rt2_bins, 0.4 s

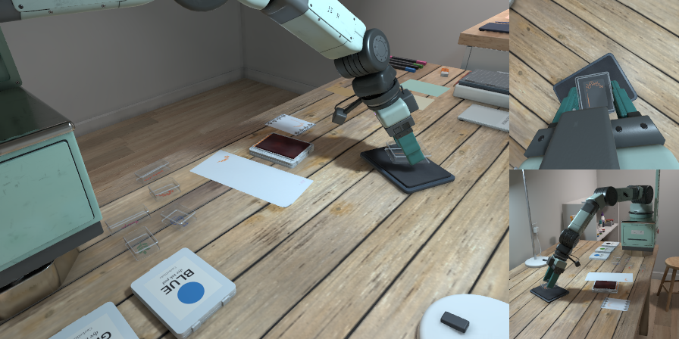R 314 662 813, 37 36 -85, 71 -71 1, 61. Camera 558 -1 1186, -61 58 -54, 71 71 -4

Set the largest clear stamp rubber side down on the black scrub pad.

0 129 128 117 129 128 128 119
